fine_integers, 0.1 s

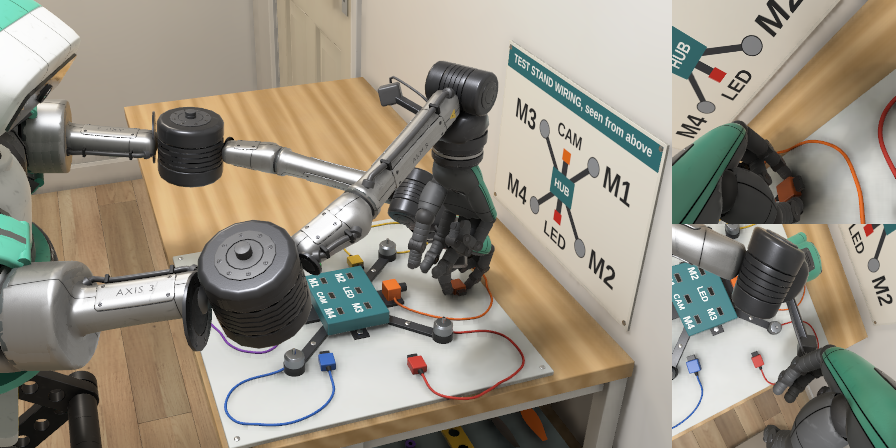R 581 -178 194, -52 -32 -80, 69 39 -61, 31, tips 15 24 124, 24 70 125, 6 70 125, -10 40 66, -21 39 60. L 720 -8 15, -1 21 -98, -99 -11 -1, 11, tips 15 -27 125, 16 -63 125, 6 -44 74, -10 -40 66, -22 -39 60. Base. Camera 211 -981 779, 26 82 -52, 95 -31 0
58132,-17799,19408,-13632,-23533,8078,3091,1489,2377,12434,2403,6960,12540,598,6975,12537,-993,4044,6601,-2135,3918,5956,72032,-814,1549,-22214,19876,2303,1116,1468,-2736,12460,1557,-6347,12549,628,-4356,7449,-979,-4022,6621,-2152,-3889,5972,0,0,0

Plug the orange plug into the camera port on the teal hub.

58224,-17794,19369,-13627,-23527,8084,3115,1465,2381,12446,2418,7011,12562,596,6994,12543,-996,4050,6608,-2108,3918,5963,72189,-756,1400,-22216,19848,2291,0,1465,-3288,12461,1556,-5849,12550,619,-4285,7458,-983,-4030,6675,-2131,-3891,5985,11,-8,-2
